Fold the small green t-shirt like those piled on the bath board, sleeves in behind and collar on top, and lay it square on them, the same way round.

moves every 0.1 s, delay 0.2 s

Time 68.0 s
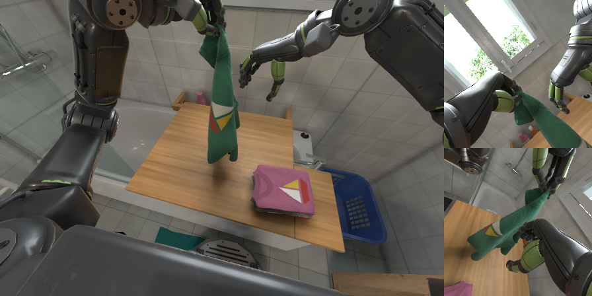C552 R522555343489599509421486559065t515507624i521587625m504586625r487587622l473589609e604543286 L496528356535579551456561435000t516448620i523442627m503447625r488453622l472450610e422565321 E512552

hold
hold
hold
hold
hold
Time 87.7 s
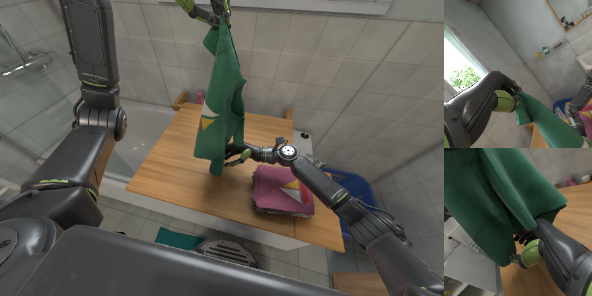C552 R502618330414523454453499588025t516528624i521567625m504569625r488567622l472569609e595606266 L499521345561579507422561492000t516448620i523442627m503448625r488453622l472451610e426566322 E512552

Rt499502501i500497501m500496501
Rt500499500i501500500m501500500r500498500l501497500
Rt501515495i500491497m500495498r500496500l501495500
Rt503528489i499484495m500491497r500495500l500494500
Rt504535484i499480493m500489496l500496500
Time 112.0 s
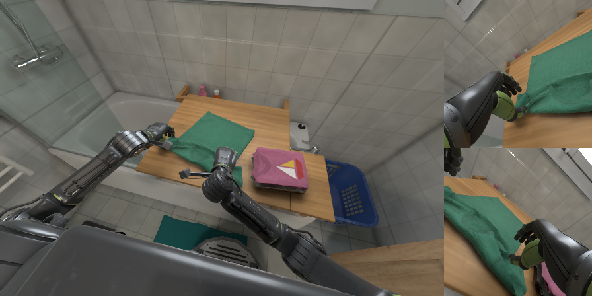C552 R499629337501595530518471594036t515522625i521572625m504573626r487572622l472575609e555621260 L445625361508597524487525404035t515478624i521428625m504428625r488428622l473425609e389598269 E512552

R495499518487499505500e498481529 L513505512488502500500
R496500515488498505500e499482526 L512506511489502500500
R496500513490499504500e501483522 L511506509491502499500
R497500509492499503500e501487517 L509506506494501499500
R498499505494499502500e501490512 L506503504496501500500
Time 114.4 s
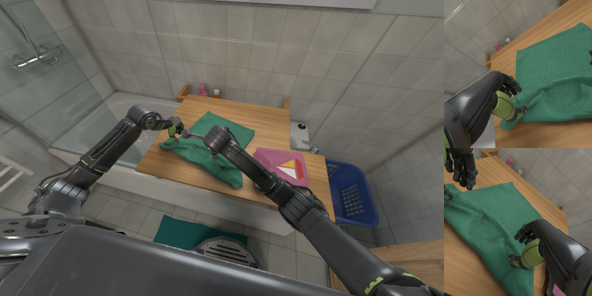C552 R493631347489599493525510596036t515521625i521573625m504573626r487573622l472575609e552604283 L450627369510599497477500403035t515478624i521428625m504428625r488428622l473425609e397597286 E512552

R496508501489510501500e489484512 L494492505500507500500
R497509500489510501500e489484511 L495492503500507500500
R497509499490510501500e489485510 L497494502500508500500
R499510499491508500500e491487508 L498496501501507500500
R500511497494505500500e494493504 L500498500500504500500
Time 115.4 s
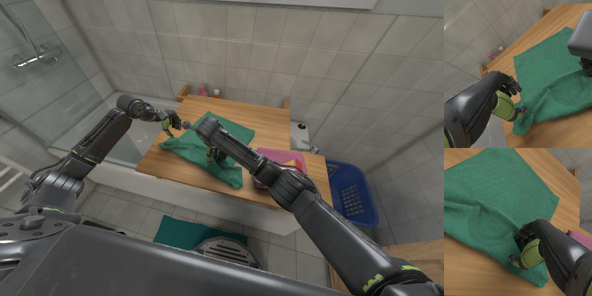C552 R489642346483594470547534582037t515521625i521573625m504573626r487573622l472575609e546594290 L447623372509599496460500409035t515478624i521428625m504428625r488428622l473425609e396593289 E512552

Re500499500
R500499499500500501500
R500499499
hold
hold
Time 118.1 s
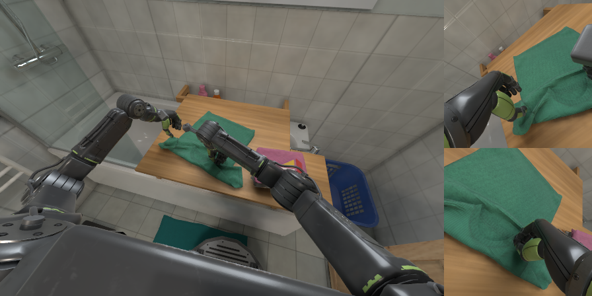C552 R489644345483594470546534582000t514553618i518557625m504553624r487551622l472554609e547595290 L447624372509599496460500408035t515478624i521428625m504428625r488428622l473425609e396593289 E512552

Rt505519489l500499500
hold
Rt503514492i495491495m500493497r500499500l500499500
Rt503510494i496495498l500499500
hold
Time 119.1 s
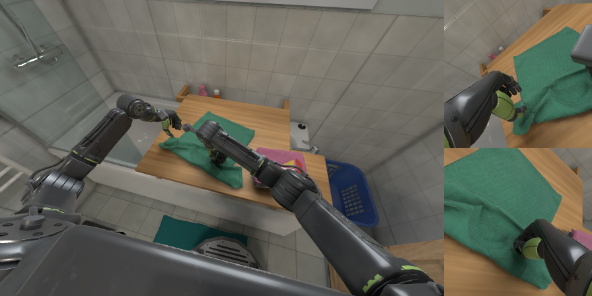C552 R489644345483594470546534582000t512562614i520546622m503550624r487549622l472551609e547595290 L447624372509599496460500408035t515478624i521428625m504428625r488428622l473425609e396593289 E512552

R499496496503500499500t501472510i499513503m500509502r500510500l500509500e503494505
R499496495504500498500t502470510i500515503m500512502r500513500l500511500e503496503
R498497494505500497500t502469510i500515503m500511502r500508500e501497502
R498497494505500497500t501468510i500516504m499513503r500507500l500508500e501497502
R499497495505500497500i500519504m500511502r500508500l500509500e501496502
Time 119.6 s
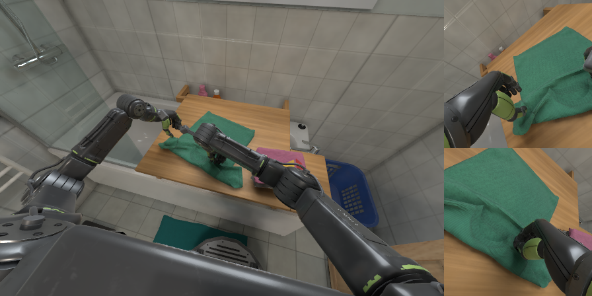C552 R488643344486596476548528584000t514560614i521549622m503553622r487562622l472563609e549593291 L447624372509599496460500408035t515478624i521428625m504428625r488428622l473425609e396593289 E512552

R500499496505500497500t501467510i500518504m500513503r500504500l500506500e500496502
R499501496506500496500t501466510i500521504m501512502r500505500l500506500e499496502
R499503496507500496500i501519505m500512503r500501500l500502500e498497502
R499503496507500496500t501466511r500503500l500503500e498497502
R500503496506500497500i501520506m500512503e498497502
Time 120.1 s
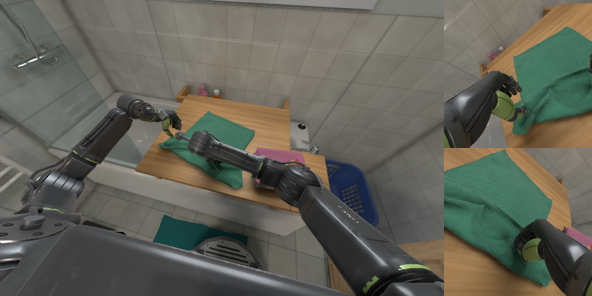C552 R488644343493599487549515586000t513557614i521549620m503558622r487570622l472572609e549591292 L447624372509599496460500408035t515478624i521428625m504428625r488428622l473425609e396593289 E512552

R500503497504500498500i500520506m500512503e498497502
R500502498503500499500i500520505m501509502
R500501499t501491501i499506500
Rt501497500m501501500
hold
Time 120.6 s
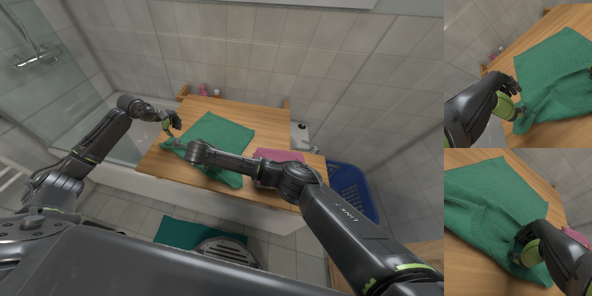C552 R488645342496600494550507587030t514525625i521569626m503570625r487571622l472573609e549590293 L447623372509599496460500408035t515478624i521428625m504428625r488428622l473425609e396593289 E512552

hold
Rt500503500i500497500m500496500r500496500l500496500
Rt501511498i500495499m500497499r500494500l500494500
Rt502524493i500488497m500494498
Rt503532488i500484495m500492497r500495500l501496500
Ri500486496l501497500
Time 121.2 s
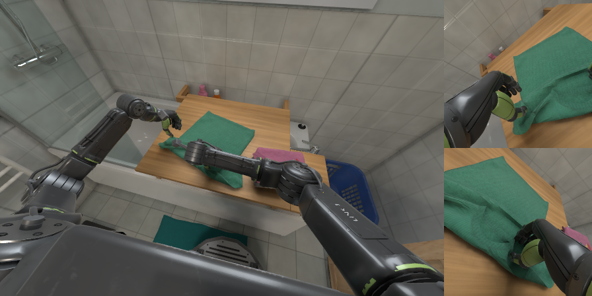C552 R487645342496600494550507587023t515529624i521567625m504568625r487567622l472569609e549590293 L447623372509599496460500408035t515478624i521428625m504428625r488428622l473425609e396593289 E512552

Rt502517492i499489497m500493498r500497500l500497500
Rt502512494i499489497m500494499r500496500l500496500
Rt502513494i499487496m500495499r500496500l500496500
Rt503513494i500486495m500495500r500496500l500496500
Rt499483508i500504502m500504504l500498500
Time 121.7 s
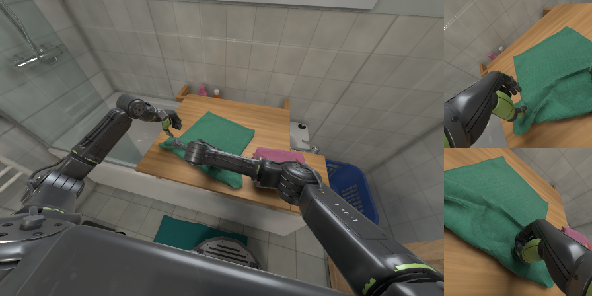C552 R487645342496600494550507587000t516552617i521558623m504557622r487561622l472563609e549590293 L447623372509599496460500408035t515478624i521428625m504428625r488428622l473425609e396593289 E512552

Rt500489506i500501501m500504503r500497500l500497500
Rt501502500i499494498m500500501r500497500l500497500
Rt503521490i499486495m500494497r500497500l500497500
Rt504528485i499484494m500491496
Ri499485494
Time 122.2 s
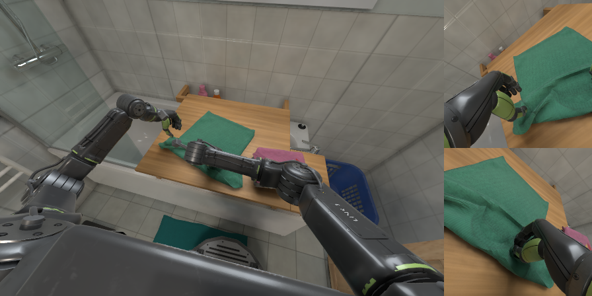C552 R487645342496600494550507587000t516546621i521557624m504558625r487557622l472559609e549590293 L447623372509599496460500408035t515478624i521428625m504428625r488428622l473425609e396593289 E512552

Rt504522487i499484493r500499500l500499500
Ri500482493m501495498l500499500
Rt500489506i501500501m500502503r500497500l500497500
Rt500492506i501498501m500500503r500494500l500494500
Ri499496501m500499502
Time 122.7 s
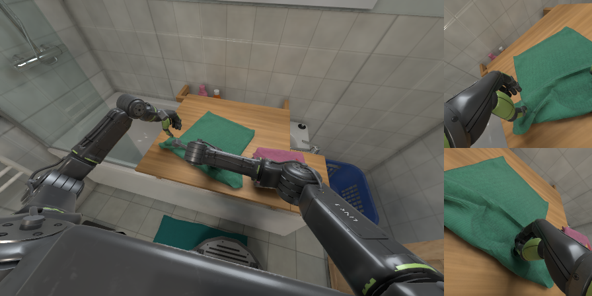C552 R488645342496600494550507587000t515551620i522558625m504554623r487555622l472557609e549590293 L447623372509599496460500408035t515478624i521428625m504428625r488428622l473425609e396593289 E512552

Rt500501501i500494500m500495500r500494499l501494500
Ri500493500m500494500
Ri500492499m500494500
Ri500492498m500494499
Rt502519494i499489496m501495497
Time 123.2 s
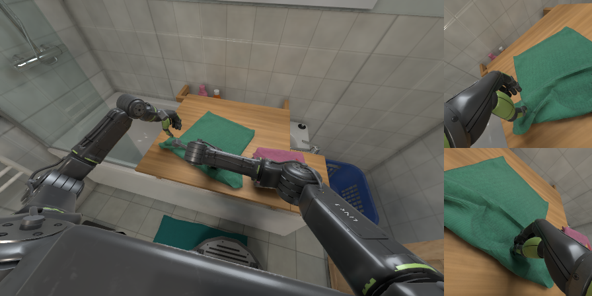C552 R488645342496600494550507587000t515544625i522554627m504551626r487547621l473549610e549590293 L447623372509599496460500408035t515478624i521428625m504428625r488428622l473425609e396593289 E512552

Rt504533486i498484493m501492495
Rt506543477i497479489m501490493
Ri498477489
Rm502489494
Rt508536480
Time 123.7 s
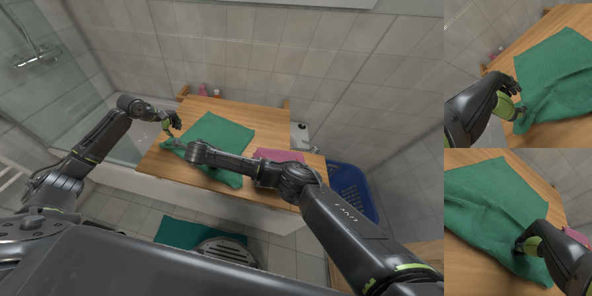C552 R488645342496600494550507587000t512548624i519553626m502549625r487547621l473549609e549590293 L447623372509599496460500408035t515478624i521428625m504428625r488428622l473425609e396593289 E512552

Rt507534480
hold
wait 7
R500499497501499500500
R498498495501497500500
R497498492501496499500
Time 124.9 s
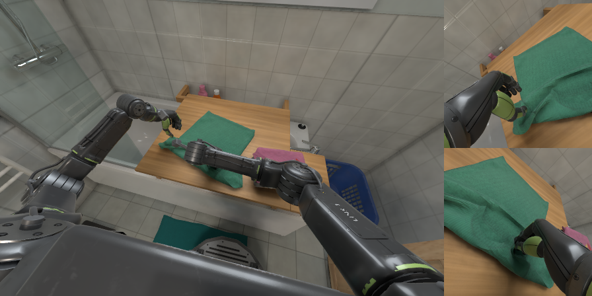C552 R487645342496600494549507587000t515550623i522554627m506550626r487547621l473549609e549590293 L447623372509599496460500408035t515478624i521428625m504428625r488428622l473425609e396593289 E512552

R496498490502495499500
R495499489503493499500
R494499488503492499500
R493499487502492499500
R493498487502492499500
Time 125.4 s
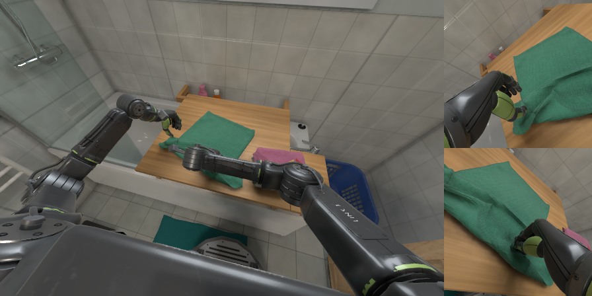C552 R486645339498600497542504591000t515550623i522554627m506550626r487547621l473549609e550591292 L447623372509599496460500408035t515478624i521428625m504428625r488428622l473425609e396593289 E512552

R494498488502492499500
R494499488501492500500
R494499488500491500500
R495499488500491500500
R495499489500492500500e502506496
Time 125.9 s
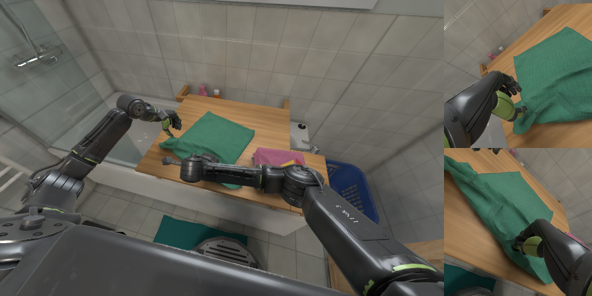C552 R481645332500600500527500596000t515550623i522554627m506550626r487547621l473549609e552592292 L447623372509599496460500408035t515478624i521428625m504428625r488428622l473425609e396593289 E512552

R495499491500494500500e501508495
R496499493500495501500e500505497
R498499495
R500499497500498500500
hold
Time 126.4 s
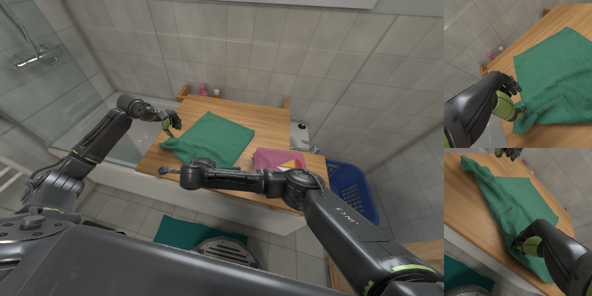C552 R479645328499600500514500599000t515550623i522554627m506550626r487547621l473549609e553595291 L447623372509599496460500408035t515478624i521428625m504428625r488428622l473425609e396593289 E512552

hold
hold
L503500498t500499500i500501500l500501500
L507502497501501501500i500501500r500503500l500503500
L511505496501502502500t501492499i500504500m500502500
L513508495501503502500t500495500i500504500m500505500r500505500l500504500
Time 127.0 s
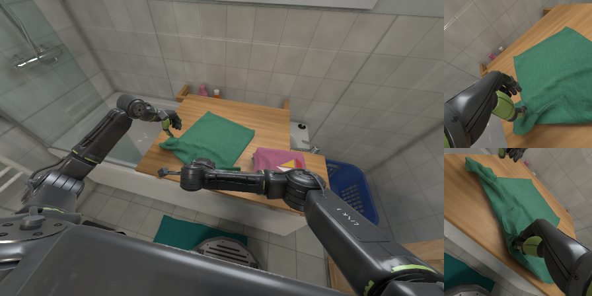C552 R479645327500600500513500599000t515550623i522554627m506550626r487547621l473549609e553595291 L447624372509599496460500408035t515478624i521428625m504428625r488428622l473425609e396593289 E512552

L514510494501503502500t500496500i500505500l500504500
L515512494502503503500t500497500i500505500m500505500r500506500l500505500
L514513494502503503500t500497500i500505500m500505500l500505500
L512514495502503503500t500493498i500503499m500502499r500505500l500505500
L510515495501503503500t500497500i500504500m500504500r500504500l500504500
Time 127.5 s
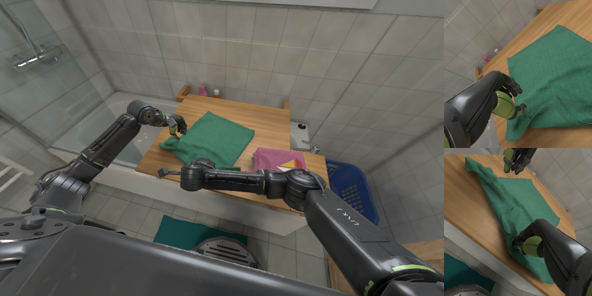C552 R479645327500600500513500599000t515550623i522554627m506550626r487547621l473549609e553594291 L454630370505600498455500411023t515472624i521435625m504434625r488435622l472432609e399597289 E512552

L509515496501503503500t500497500i500504500m500505500r500504500l500505500
L507516496501502502500m500504501
L505517496501501501500t500498500i500504500m500505500r500503500l500503500
L503515497t500497500
L502513497t500497499m500501499l500501500
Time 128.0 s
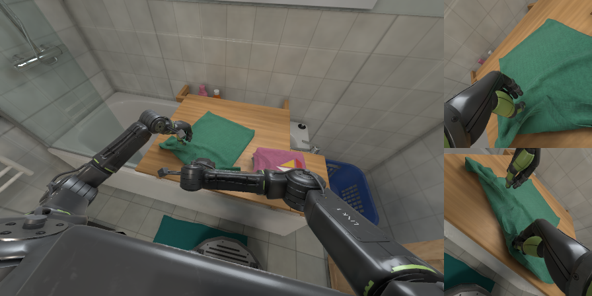C552 R479645327500600500513500599000t515550623i522554627m506550626r487547621l473549609e553594291 L458638369500600499451499413012t515467624i521440625m504440625r488440622l472439609e401600288 E512552

L502510497t501486495i499507497m500504498
L501507498t500497499i500502499m500501499
L500503499t501489497i500507498m500504499
Lt502483493i500510496m500505498
Lt503478490i499512495m500506498r500505500l500503500
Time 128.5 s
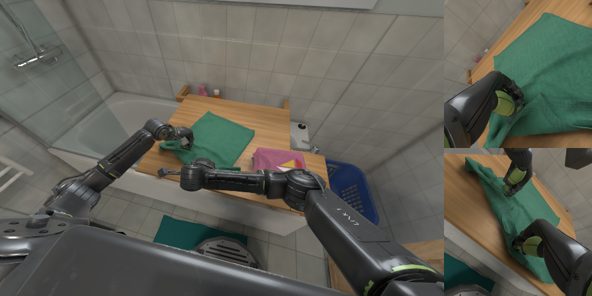C552 R479645327500600500513500599000t515550623i522554627m506550626r487547621l473549609e553594291 L459645368500600500451500413000t516459622i521446624m504444624r488442622l472440609e403602286 E512552

Lt499509503i500496501m500497502r500502500l500502500
Lt500510504r500500499l501500500
L500499497500501500500
L499499495i500499501r500498500
R500499499500499500500 L497498493500501500500l500499500
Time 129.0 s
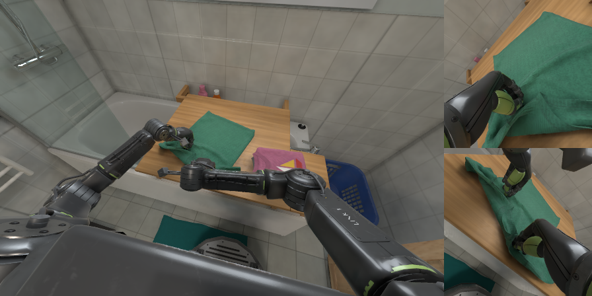C552 R479645327500600500513500599000t515550623i522554627m506550626r487547621l473549609e553594291 L459645368500600500451500413000t515459623i521444625m504445625r488444622l472442609e402602286 E512552

R500499499500498500500 L495498490500502500500
R500499499500497500500 L494498488
R501499498500497500500e501505496 L494499487500502500500
R501499498500497500500e501508494 L493499487500503500500
R500499498e500507495 L493499487500503500500
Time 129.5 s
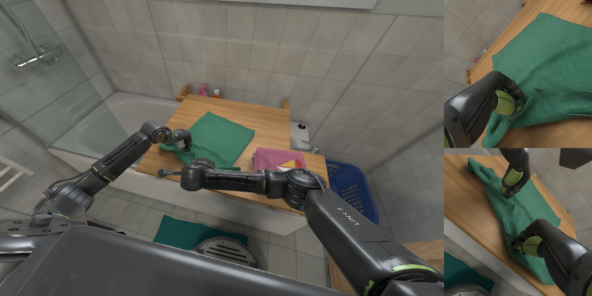C552 R478645327500600500511500599000t515550623i522554627m506550626r487547621l473549609e553594291 L457645364500600500448500414005t515463624i521443626m504443625r488442622l473440609e399601283 E512552

R499499498500498500500e500504498 L493499487500503500500
R499499498500497500500 L493499486500503500500
R500499498500497500500 L493498486500502500500
R500499498501497500500 L493498487500502500500
R500499497501497500500 L494499487500503500500
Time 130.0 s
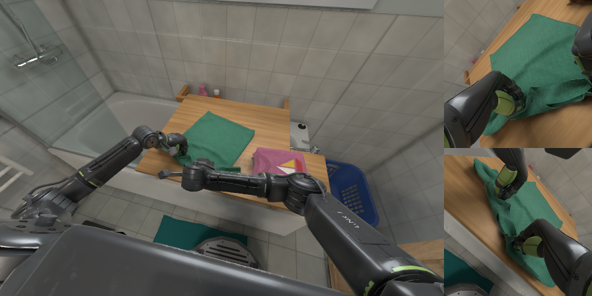C552 R478645327500600500506500600000t515550623i522554627m506550626r487547621l473549609e554597289 L453645357500600500444500417005t515463624i521443626m504443625r488442622l473440609e393598278 E512552

R500499496500497500500 L493499487500503500500
R499499496500497501500 L493499486500503500500
R498499495500496501500 L493499486500503500500
R498499494500496500500 L492499487500503500500
R498499493500496500500 L493499487500503500500
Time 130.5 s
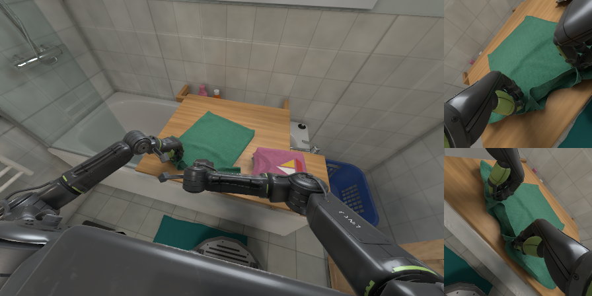C552 R478645326500600500500500600000t515551623i522554627m506550626r487547621l473549609e555597289 L449645351500600500440500420005t515463624i521443626m504443625r488442622l473440609e387593273 E512552

R497499493500496500500 L493499486
R496500493500496500500 L493499487500502500500
R496499492500497500500 L494499488500503500500
R497499493500497500500e498505496 L495499489
R498499495e498508494 L496498492500502500500
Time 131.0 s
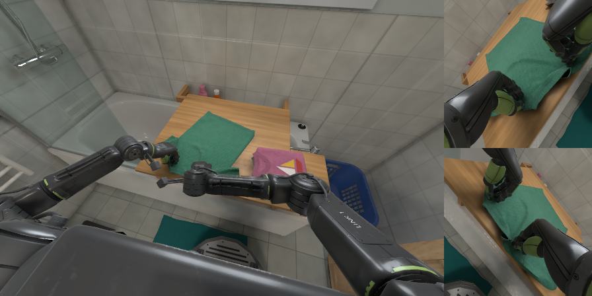C552 R476645323500600500493500600000t515551623i522554627m506550626r487547621l473549609e556597289 L445645344500600500436500423005t515463624i521443626m504443625r488442622l473440609e381587268 E512552

R499500496500499500500e498508494 L497499494
R500499497e499504496
hold
hold
hold
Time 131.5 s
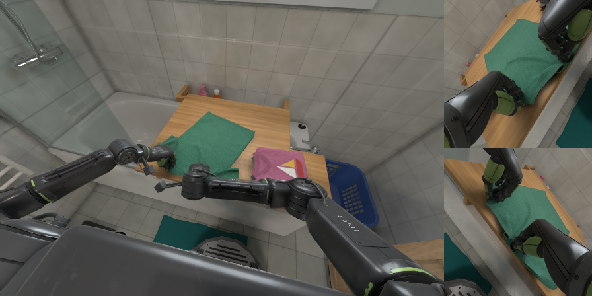C552 R475645321500600500490500599000t515550623i522554627m506550626r487547621l473549609e555600287 L443645341500600500433500425005t515463624i521443626m504443625r488442622l473440609e379583267 E512552

hold
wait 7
R500499498500499500500 L500497499
R499499497500498500500 L499494500500499500500
R499499496500497500500 L499492500500498500500
R498498495500496500500 L498490500500498500500
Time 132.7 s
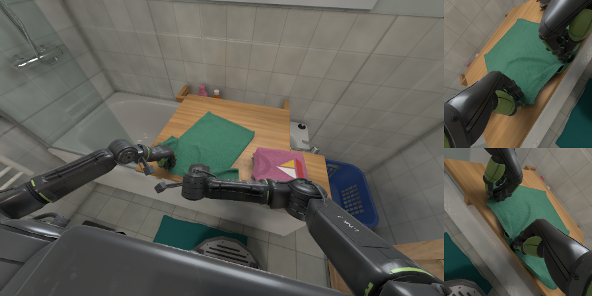C552 R474646320500600500489500599000t515550623i522554627m506550626r487547621l473549609e555600287 L443645341500600500434500425005t515463624i521443626m504443625r488442622l473440609e379583267 E512552

R498498494500495500500 L498488501500497501500
R498498493500495500500 L498486503500497501500
R498499493500495501500 L498485503500497500500
R497498493500494501500 L498486502500496500500
R498498493500494500500 L498486503500496500500
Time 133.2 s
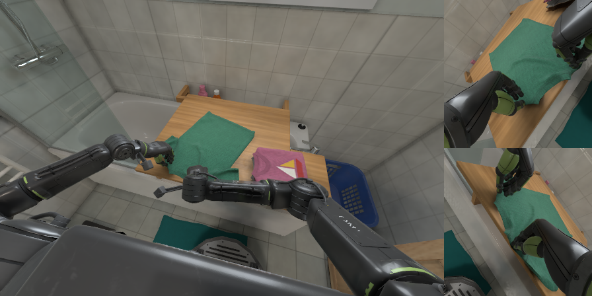C552 R473645318500600500481500598000t515550623i522554627m506550626r487547621l473549609e556600287 L441640342499600500437499422005t515463624i521443626m504443625r488442622l473440609e378580267 E512552

R498498493501495500500e500504497 L498486503500497500500
R498498493501495500500e500507494 L499487503500497500500
R498497492500494500500e501507494 L499486504501497500500
R499497492500494500500 L499486505501497500500
R500498492500495500500 L500487505500497500500
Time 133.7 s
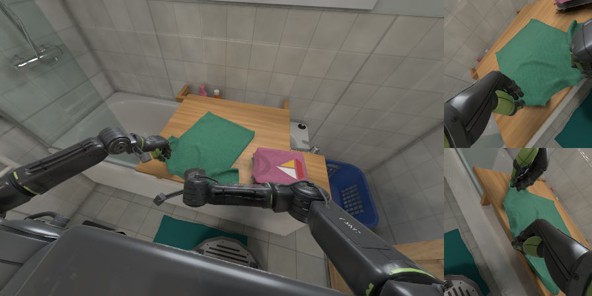C552 R471645314500600500470500595000t515551623i522554627m506550626r487547621l473549609e557602285 L440632344500600500443500418005t515463624i521443626m504443625r488442622l473440609e376576268 E512552

R500498493500495500500 L501488505500497500500
R499497494500496500500 L501489504500498500500
R499498495500497500500t500493501i499497499m498501500r500504500l500504500 L501492503500499500500
R500498496500498500500t500492500i500498499 L500494502500499500500
Rt499492500m498502501
